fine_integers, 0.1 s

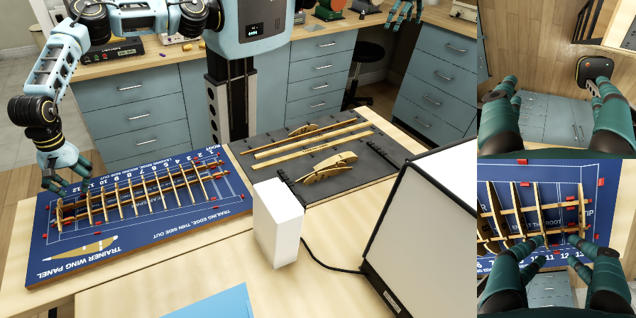R 259 -708 938, 1 -1 -100, -31 -95 1, 34, tips 18 -25 131, 19 25 131, -19 25 131, -19 -25 131. L 303 504 1111, 0 0 -100, 0 -100 0, 112, tips 19 66 131, 19 -66 131, -19 -66 131, -19 66 131. Base. Camera 946 -637 1482, -64 40 -66, 55 83 -3
25859,-70840,93814,30913,-4829,145,3355,1845,-2492,13108,1857,2483,13107,-1857,2464,13111,-1857,-2493,13130,30281,50448,111136,-31410,2,35,11170,1857,6611,13104,1857,-6614,13101,-1857,-6614,13101,-1857,6614,13101,0,0,0

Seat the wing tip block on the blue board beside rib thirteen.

28289,-64503,93843,30621,-6791,150,3329,1844,-2501,13104,1857,2501,13100,-1857,2482,13104,-1857,-2514,13124,30289,50487,111115,-31429,2,37,11170,1857,6612,13103,1857,-6616,13100,-1857,-6616,13100,-1857,6616,13100,4,17,-2
